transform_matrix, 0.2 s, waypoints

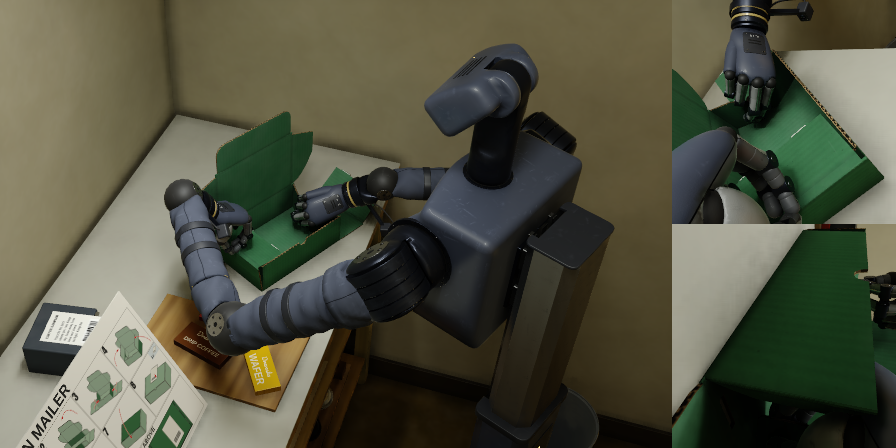R 553 -135 24, 79 -7 -61, 11 99 4, 0, tips 14 39 123, 24 53 126, 6 49 124, -10 43 56, -22 42 51. L 546 82 80, 2 -2 -100, 14 99 -1, 0, tips 15 -39 120, 21 -47 116, 6 -53 116, -10 -40 62, -21 -40 56. Base. Camera -501 1074 1486, 45 -58 -68, -76 -64 4
right matrix: -0.606 0.114 0.787 0.553 0.100 0.993 -0.067 -0.135 -0.789 0.039 -0.613 0.024; gripper: 0.000; thumb: 0.014 0.039 0.123; index: 0.024 0.053 0.126; middle: 0.006 0.049 0.124; ring: -0.010 0.043 0.056; little: -0.022 0.042 0.051
left matrix: -0.989 0.144 0.023 0.546 0.144 0.990 -0.015 0.082 -0.025 -0.012 -1.000 0.080; gripper: 0.000; thumb: 0.015 -0.039 0.120; index: 0.021 -0.047 0.116; middle: 0.006 -0.053 0.116; ring: -0.010 -0.040 0.062; little: -0.021 -0.040 0.056
base: 0.000 0.000 0.000

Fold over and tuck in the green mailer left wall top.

right matrix: -0.617 0.104 0.780 0.551 0.092 0.994 -0.059 -0.128 -0.781 0.035 -0.623 0.012; thumb: 0.020 0.075 0.104; index: 0.018 0.033 0.116; middle: 0.004 0.034 0.114; ring: -0.010 0.043 0.055
left matrix: -0.992 0.126 0.004 0.550 0.126 0.992 0.000 0.093 -0.004 0.000 -1.000 0.050; thumb: 0.017 -0.042 0.120; index: 0.023 -0.057 0.124; middle: 0.006 -0.057 0.123; ring: -0.010 -0.040 0.060; little: -0.021 -0.040 0.054
base: 0.000 0.000 0.001
